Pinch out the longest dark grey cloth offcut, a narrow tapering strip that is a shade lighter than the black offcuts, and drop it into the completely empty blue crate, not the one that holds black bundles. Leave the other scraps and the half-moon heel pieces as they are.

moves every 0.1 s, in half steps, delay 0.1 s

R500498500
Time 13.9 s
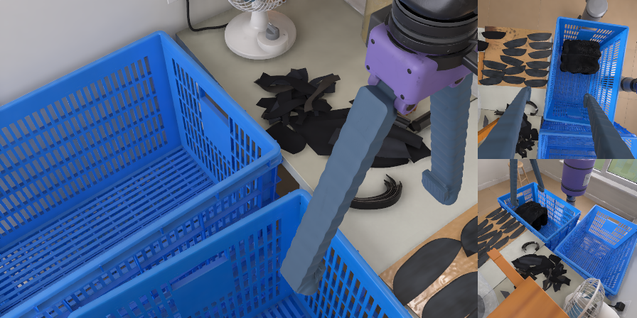C553 R532649330500600500415499447190e468469284

R503500510500504500500
R506502525500508500494
R513506545500516500500
R517510563500522500496
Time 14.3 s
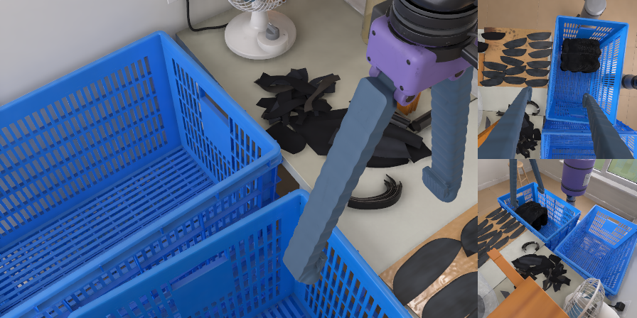C553 R533649334499600499413499451184e468471286

R521514581500528500500
R524518594501532498494
R525520599503534500500
R525522599504534498495
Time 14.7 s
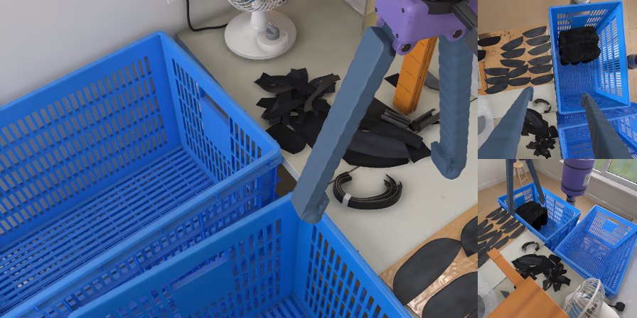C553 R538653352499600498404499472174e473480297

R528524599504534498500
R528528599504534498495
R528532599504534498500
R526536598504536498496
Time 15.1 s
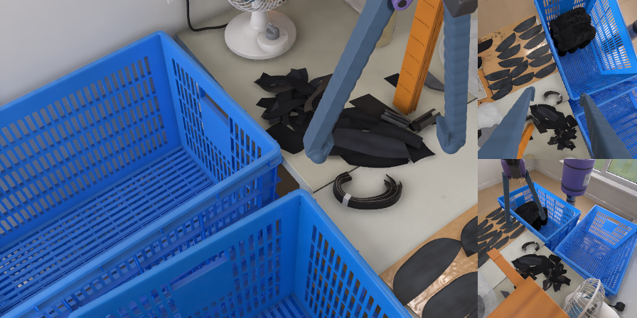C553 R544659374499600498400499498164e478494310

R525540596505536496500
R526546592505534496500
R524550588504534498500
R523558585504534498500
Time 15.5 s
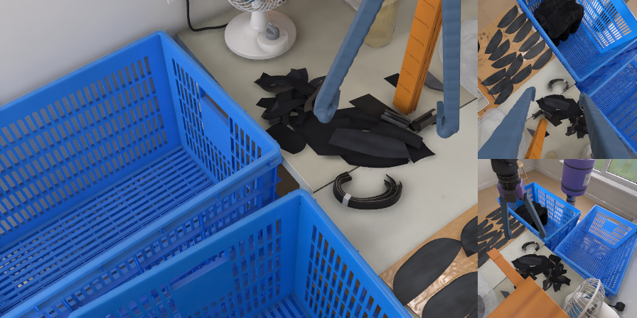C553 R549669394499600498403499525160e482514323

R523564575505528496500
R519562562505516496500
R513556545
R511552531
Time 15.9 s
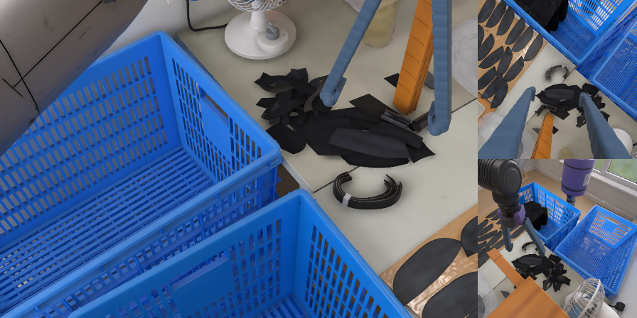C553 R553682409499600498409500541160e486539334

R508538519
R506524512
R502512507
hold
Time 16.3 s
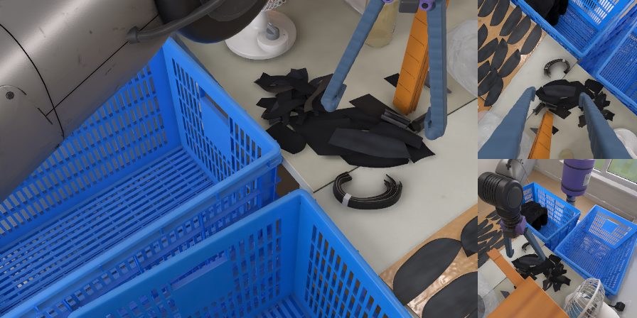C553 R554690413500600500409500541160e487550336

hold
R501498498
R501500498
hold
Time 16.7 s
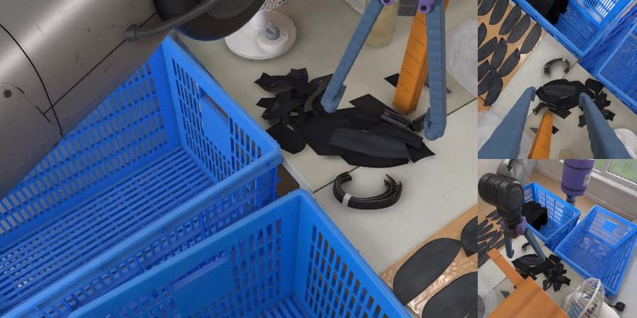C553 R554691413500600500409500541160e487549336

hold
R501494498
hold
hold
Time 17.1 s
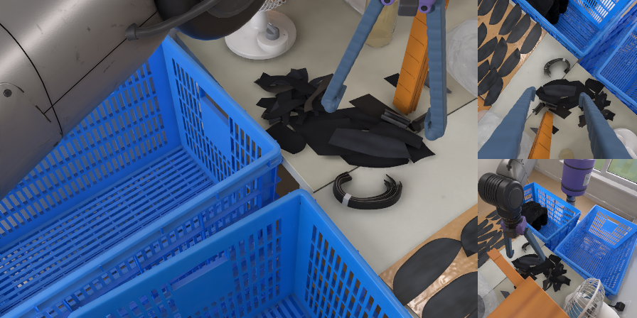C553 R555690413500600500409500541160e487549336

hold
R494514501498502499462
R489530502498504499460
R485544504498504499460
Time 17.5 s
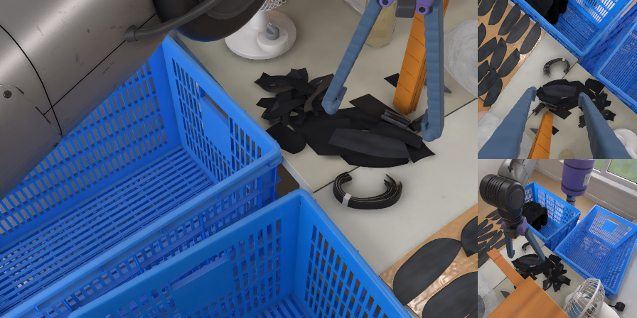C553 R554693413500600500409501542144e487550337

R486548505500504497460
R489544504501504496470
R493536502500504497500
R497518500
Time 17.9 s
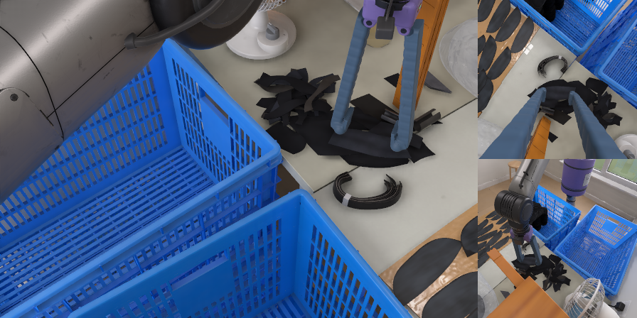C553 R551703414502600499410502544085e485554339

hold
hold
hold
hold
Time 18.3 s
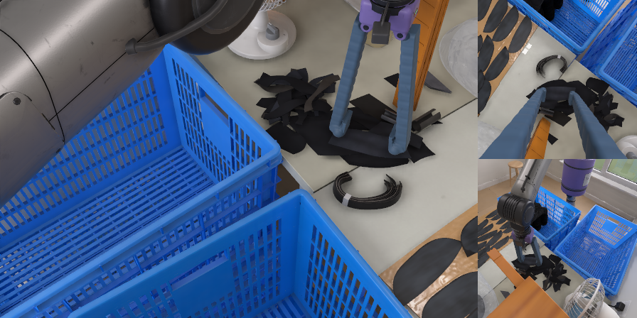C553 R551704414502600499411503545085e485555340

R500500500
R500502500
R501506498
R501506498
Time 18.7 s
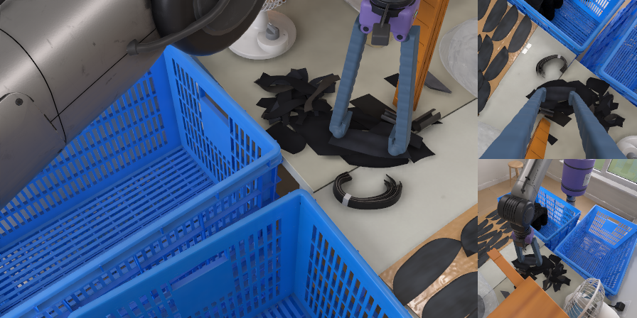C553 R551705415502600499411503545085e485556340

R501506498
R500506500
R500506500
hold
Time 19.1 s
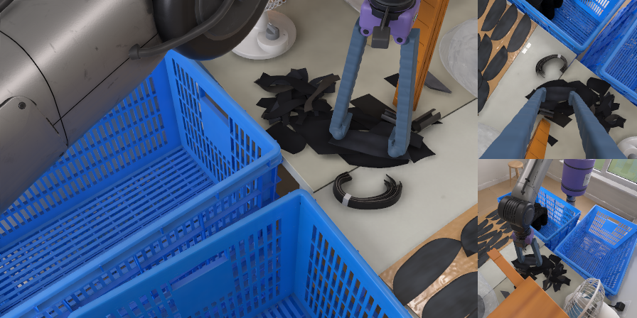C553 R551707415502600499411503545085e485557340

R500506497
hold
hold
hold
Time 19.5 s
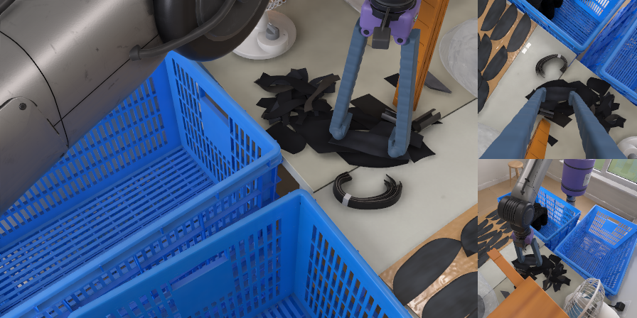C553 R551707415502600499411502545085e485557340

R501506498498500499490
R501508498
R498508499498500499490
R497506498500500500491
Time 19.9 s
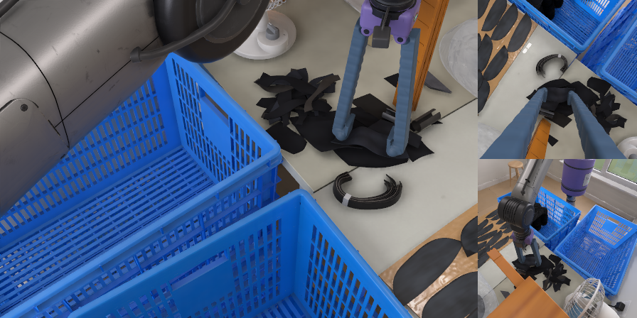C553 R551707415503600498411503545074e485558340

R498506499500500500490
R500508497500500500490
R498508499500500500490
R498508496500500500491
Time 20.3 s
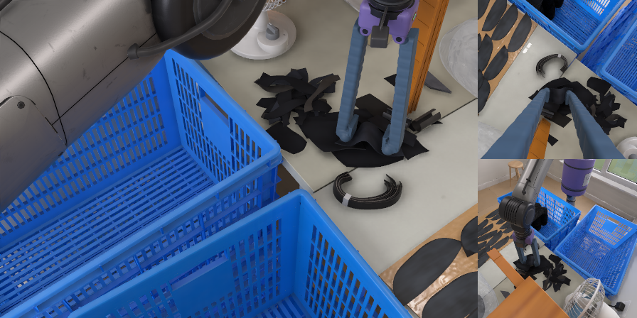C553 R551706415503600499411504545055e485557340

R498506496
hold
hold
hold
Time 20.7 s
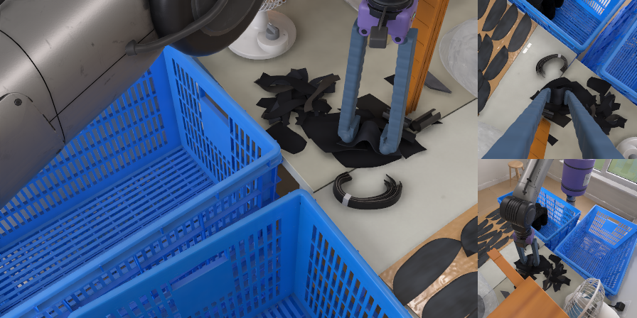C553 R551706415504600499411504545050e485556340

hold
R500498497
R498490496499500502496
R500486497
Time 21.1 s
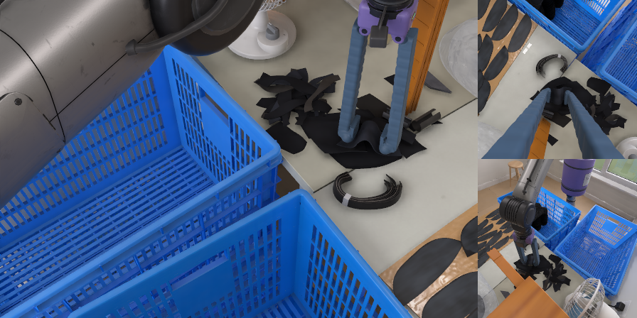C553 R551706414503600498411504545049e485556340

R500484500502500501490
R500486500502500501490
R500488500500500500490
R500492500500500500490
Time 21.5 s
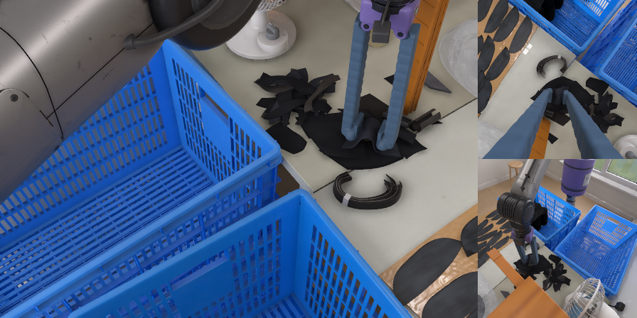C553 R551703414503600499411503545031e485554339

R500492500500500500490
R501492498500500500490
R500490500500500500491
R500486500500500500492
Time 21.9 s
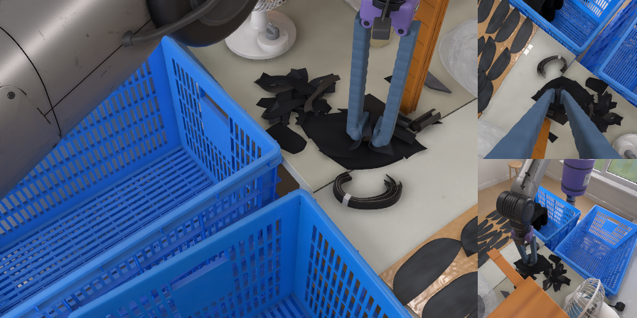C553 R551702414503600499411503545011e484553339

R500476497500500500495
R500462497
R500448500
R500434500
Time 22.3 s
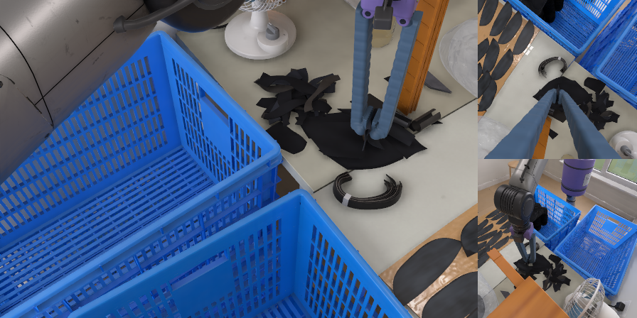C553 R551696414503600499411503545003e484549339

R500424497
R500424497
R498434499
R500452500
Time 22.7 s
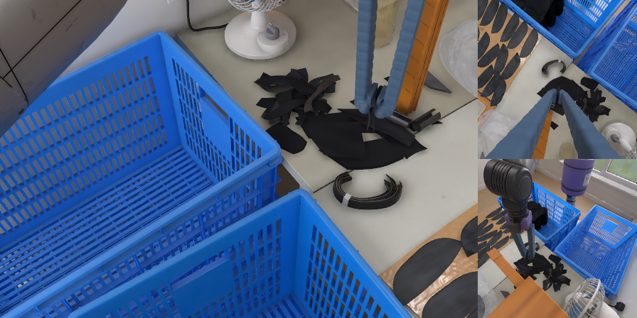C553 R551681414503600499411503545003e482540337

R500464500
R501482498
hold
hold
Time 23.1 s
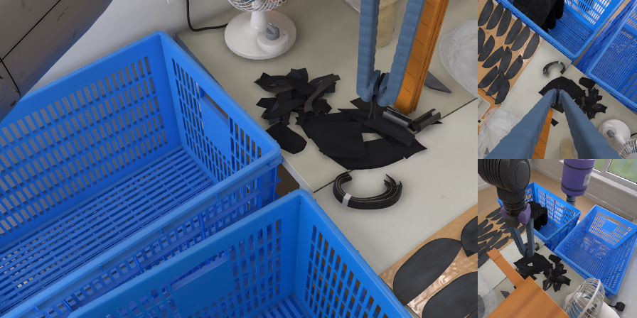C553 R551675414503600499411503545003e482537336

hold
R498496499
hold
hold
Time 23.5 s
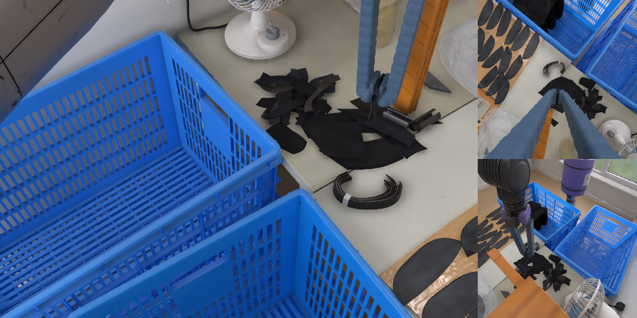C553 R551675414503600499411503545003e482537336

hold
hold
hold
R487488500
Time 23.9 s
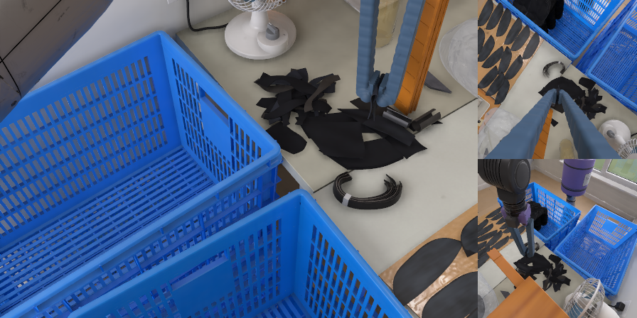C553 R551675414503600499411503545003e482537336

R470478500
R453466499
R437460500
R419456501
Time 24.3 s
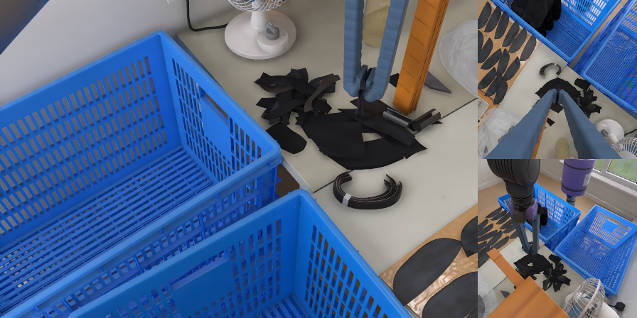C553 R543671415504600499411503545003e478529336

R407456500
R402458501
R400462500
R399468501498500506500
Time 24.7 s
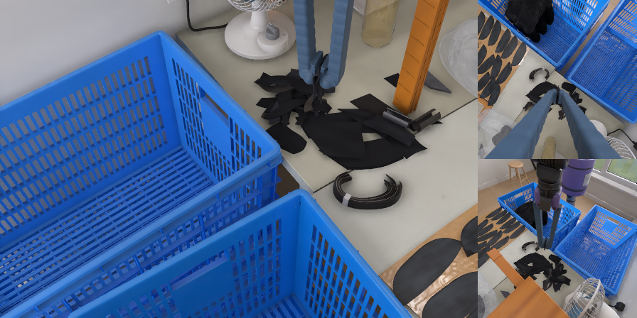C553 R523662415504600500411504545003e465511334

R397474500
R397480500
R394484500
R396490502
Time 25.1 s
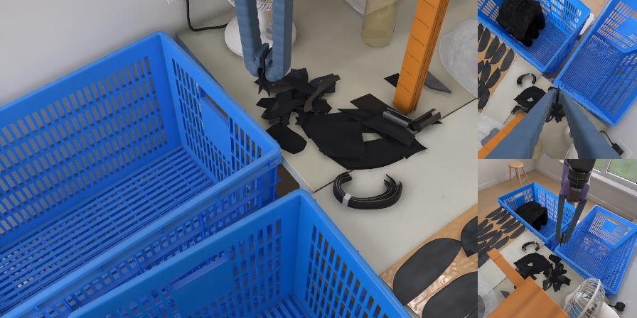C553 R500657415503600499411503545003e453499334

R396498502
R396508502
R396518499
R400530500
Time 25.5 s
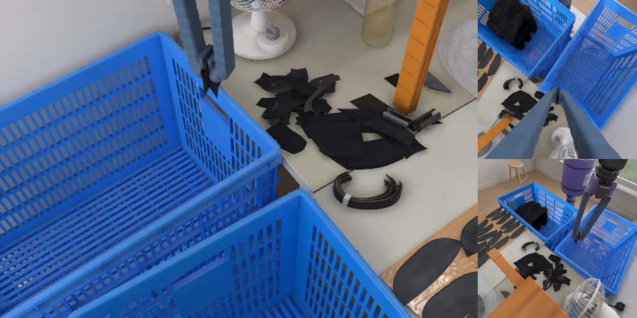C553 R477658416503600499411503545003e440492334

R404538500502500504500
R412552501
R420562500
R427572500
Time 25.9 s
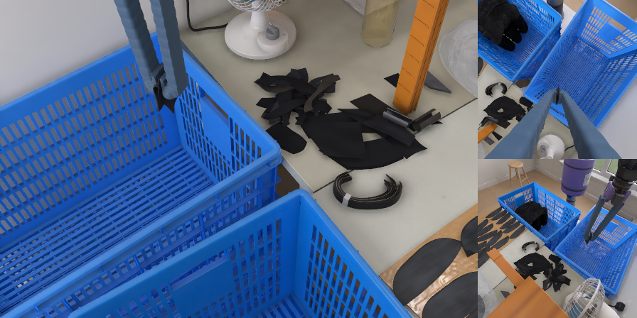C553 R457668416503600499411503545003e430492338

R436580499
R446586499
R453590499502500504500
R462594501
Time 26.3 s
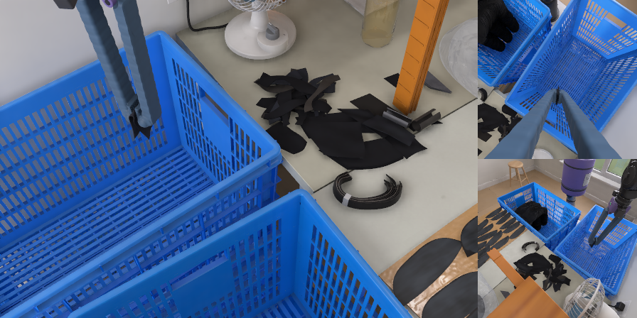C553 R443687417502600499411502545003e424500346

R467598500
R473600499
R478598499
R484600501
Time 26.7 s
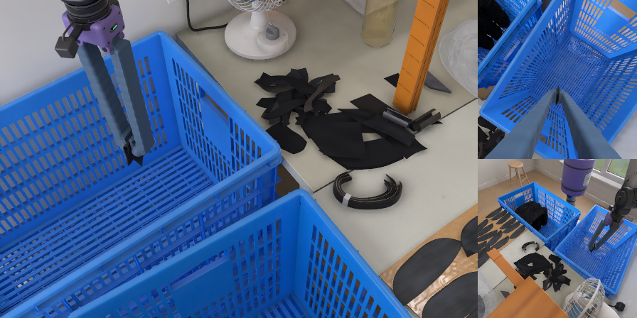C553 R437709417501600498411502545003e422514355

R487600500
R488602499
R491602498504498501500
R493602500
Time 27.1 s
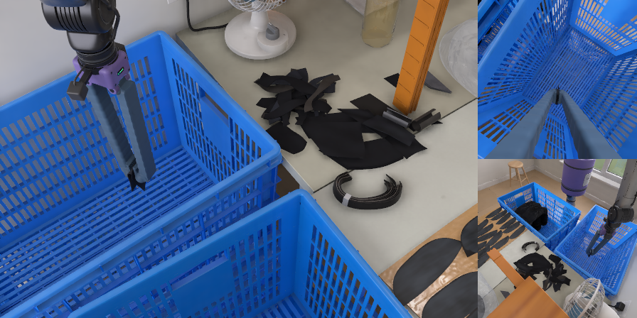C553 R434732417501600498411501545003e422531363

R496600499504500501500
R497590500
R498580499
R498564499
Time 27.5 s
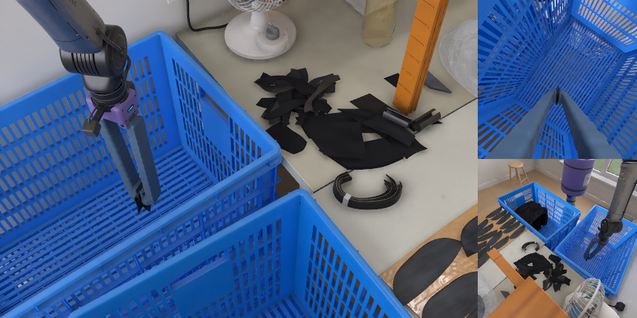C553 R433754417500600499411500545003e423550368

R500552500
R500534500
R501522498
R500508500
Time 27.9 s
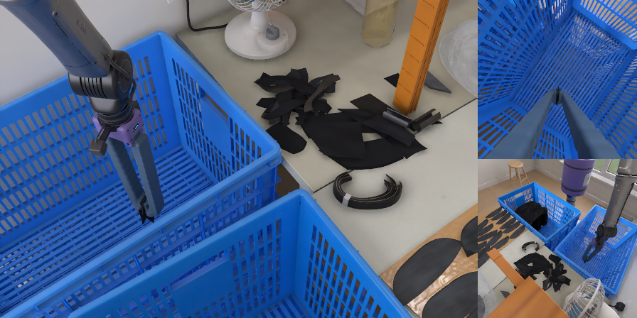C553 R433765417500600500411500545003e423561370

hold
hold
hold
R501494498500500500537
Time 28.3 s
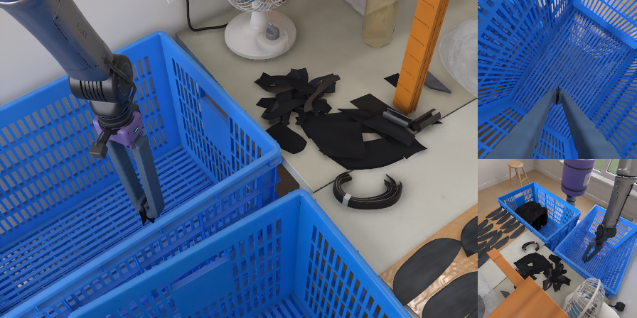C553 R433765417500600500411500545003e423562370

R501494498500500500540
R500492500500500500540
R500490500500500500540
R500482500500500500534
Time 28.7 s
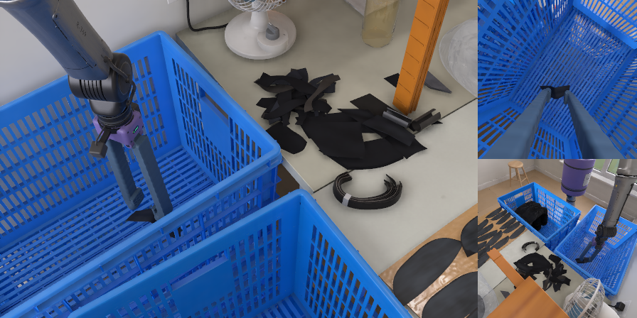C553 R433764417500600500411500545065e423561370

R501470498500500500524
R501448498
R501428498499500502507
R500410500
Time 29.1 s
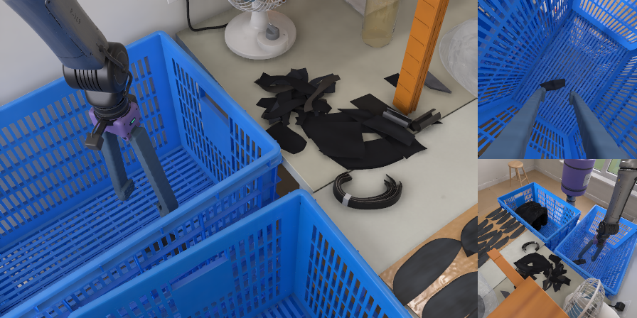C553 R433754417500600501411500545096e423551369

R500400497497500500508
R500394497
R500394500497500500507
R500396500
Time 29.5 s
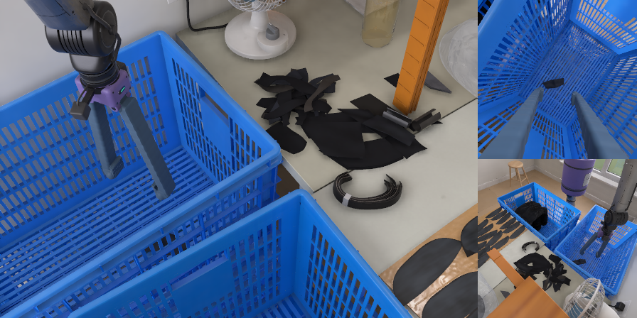C553 R433735417500600501411500545108e422537365

R501394498497500500508
R501394498
R501396498
R500396500
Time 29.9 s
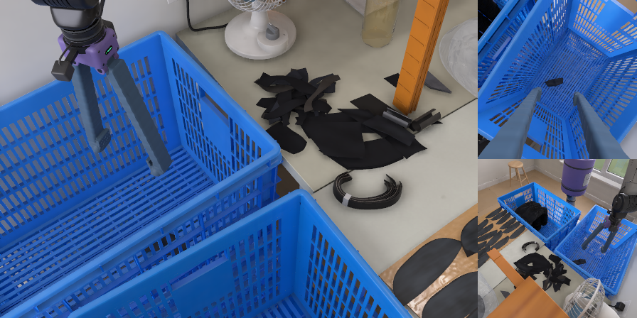C553 R433713417500600501411500545118e420518358

R500396500
R500404497
R500416497
R501432498
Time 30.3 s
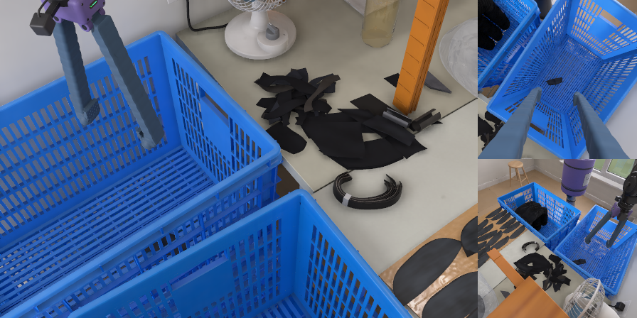C553 R433692417500600501411500545118e419503349

R502446501
R501462498
R501474498
R501486498
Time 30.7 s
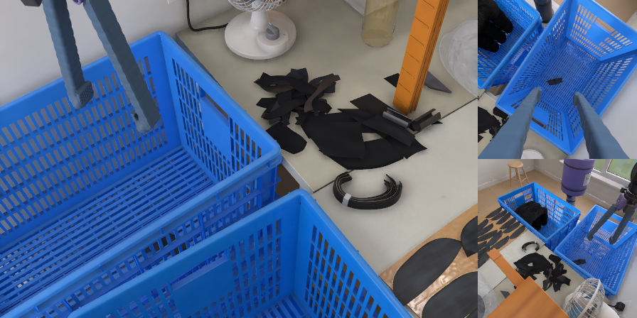C553 R433681417500600500411500545118e418496344

hold
hold
hold
hold
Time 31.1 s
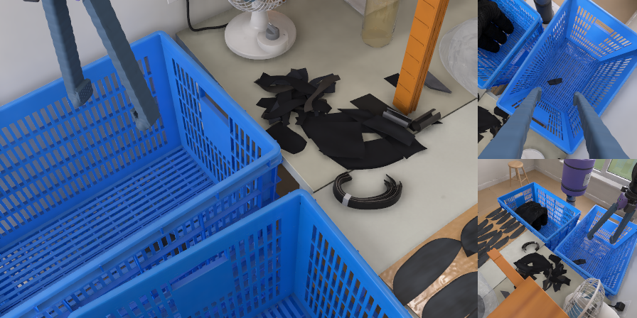C553 R433681417500600500411500545118e418495344

hold
hold
hold
hold
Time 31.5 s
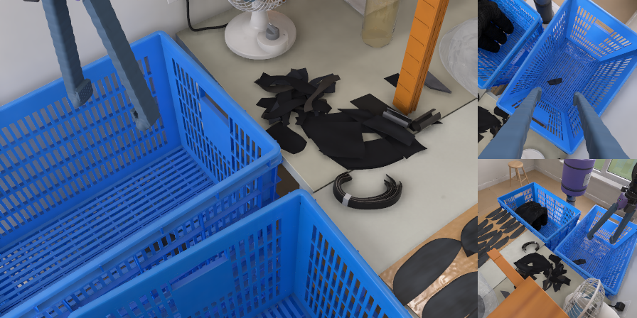C553 R433681417500600500411500545118e418495344

hold
